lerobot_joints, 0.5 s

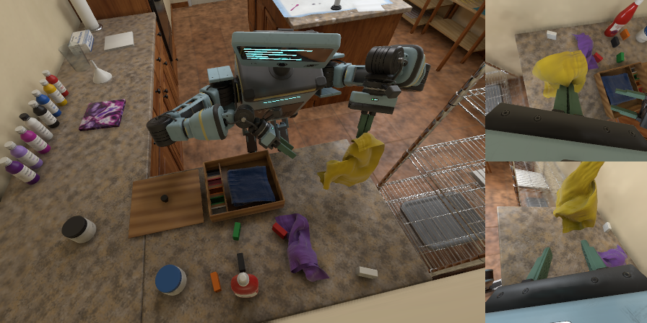R joints 132 51 -78 132 79 -50 0, 462 -55 1098, 47 70 -54, 85 -20 48, 57. L joints 145 35 -69 96 93 -94 40, 539 126 1220, 51 -25 -82, -44 -90 0, 2. Torso joints 363. Base. Camera 932 -287 1763, -57 7 -82, 19 98 -5
{"right_j1.pos": 131.6, "right_j2.pos": 51.4, "right_j3.pos": -78.4, "right_j4.pos": 131.6, "right_j5.pos": 79.4, "right_j6.pos": -50.0, "right_j7.pos": 0.4, "right_grip.pos": 51, "left_j1.pos": 144.8, "left_j2.pos": 34.6, "left_j3.pos": -69.3, "left_j4.pos": 96.1, "left_j5.pos": 92.8, "left_j6.pos": -94.4, "left_j7.pos": 39.5, "left_grip.pos": 2, "t1.pos": 363.4, "forward.pos": 0.0, "left.pos": 0.0, "turn_left.pos": 0.0}

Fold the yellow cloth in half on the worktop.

{"right_j1.pos": 131.7, "right_j2.pos": 47.5, "right_j3.pos": -82.7, "right_j4.pos": 130.9, "right_j5.pos": 68.9, "right_j6.pos": -47.3, "right_j7.pos": -10.6, "right_grip.pos": 51, "left_j1.pos": 147.7, "left_j2.pos": 33.4, "left_j3.pos": -70.3, "left_j4.pos": 93.0, "left_j5.pos": 94.3, "left_j6.pos": -95.1, "left_j7.pos": 38.7, "left_grip.pos": 0, "t1.pos": 362.5, "forward.pos": 0.0, "left.pos": 0.0, "turn_left.pos": 0.0}
